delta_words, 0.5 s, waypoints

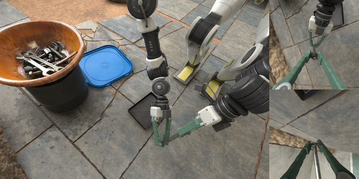R 177 633 137, 5 54 -84, 91 33 27, 23. L 227 487 147, -32 94 -9, 88 33 34, 23. Camera 747, 7 83 55, 100 -8 0

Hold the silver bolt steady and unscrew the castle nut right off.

R right 0 tipaway 0 close 22 L down 1 tipaway 0 close 22
